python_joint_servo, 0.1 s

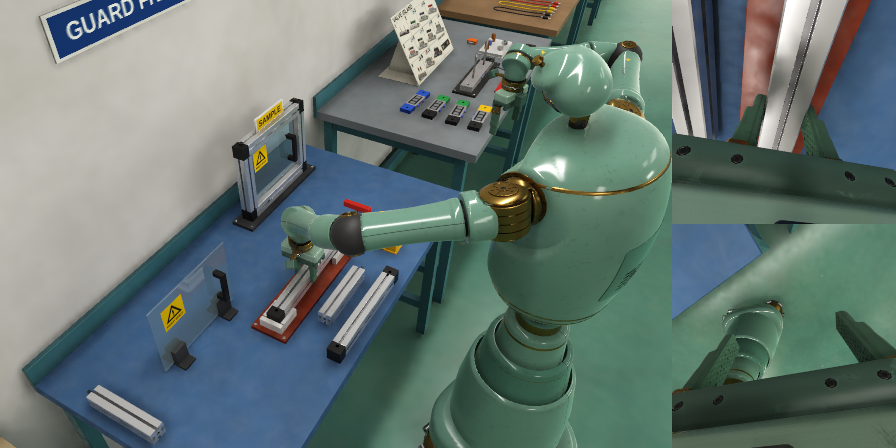R joints 118 69 -110 119 -116 105 -165, 403 -330 294, 0 0 -100, 0 -100 0, 110. L joints 82 50 -109 68 -101 67 -75, 518 400 57, 1 -7 -100, 95 30 -1, 40. Torso joints 354. Base. Camera -347 1082 1201, 55 -51 -66, -68 -73 -1
right.servo_j([2.064, 1.209, -1.927, 2.072, -2.027, 1.831, -2.882])
right.gripper.move(0.110)
left.servo_j([1.437, 0.876, -1.907, 1.183, -1.770, 1.177, -1.303])
left.gripper.move(0.040)
torso.move(0.354)
base.move(0.000, 0.000, 0.000)

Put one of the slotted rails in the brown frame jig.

right.servo_j([2.064, 1.209, -1.927, 2.073, -2.027, 1.831, -2.880])
left.servo_j([1.430, 0.849, -1.926, 1.165, -1.803, 1.176, -1.271])
left.gripper.move(0.030)
base.move(0.000, 0.000, 0.001)
